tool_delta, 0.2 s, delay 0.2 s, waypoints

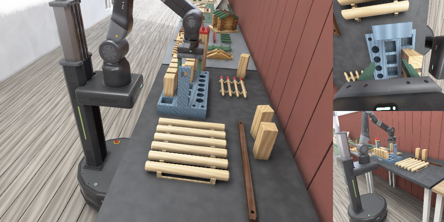R 108 449 991, 0 100 1, -98 -1 18, 76. Base. Camera 1454, 1 56 83, 100 -1 0

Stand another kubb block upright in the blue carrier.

R529404503501501499500 B500500500
